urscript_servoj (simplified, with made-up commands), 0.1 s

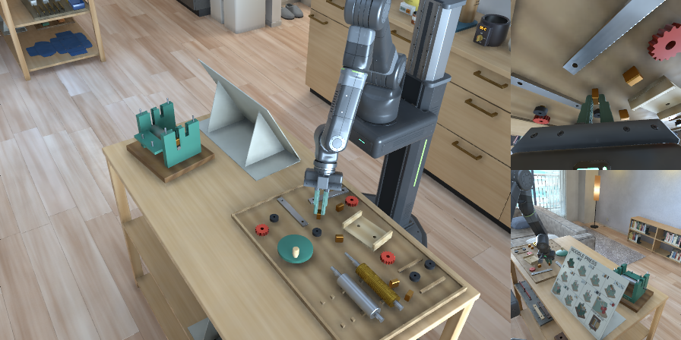R joints -29 51 99 58 9 106, 490 234 36, 31 32 -90, -73 68 0, 11. Torso joints 491. Base. Camera 1235 1060 1073, -41 -66 -63, -85 53 0
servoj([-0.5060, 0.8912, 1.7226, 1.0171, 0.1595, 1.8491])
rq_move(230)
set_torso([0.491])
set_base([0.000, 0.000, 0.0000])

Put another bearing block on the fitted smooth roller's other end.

servoj([-0.5145, 0.8695, 1.7325, 0.8821, 0.1612, 1.9986])
rq_move(255)
